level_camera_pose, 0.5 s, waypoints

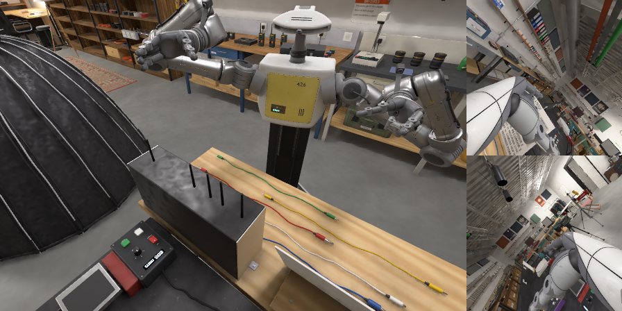R -160 154 560, 9 8 -99, -100 0 -9, 104, tips 9 -10 133, 25 112 135, 7 113 135, -11 113 131. L 357 301 481, -92 4 -39, -39 6 92, 73, tips 9 10 133, 17 -111 135, 6 -47 86, -12 -43 75. Base. Camera 1576, -2 64 77, 100 3 0
R460539390509508401400500491104t500500500i500500500m500500500r500500500 L589575370408504461461506592073t500500500i500500500m500500500r500500500 B500500500

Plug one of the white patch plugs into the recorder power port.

L589578370408504461461506592059t502489500i500509500m500501495r500500497
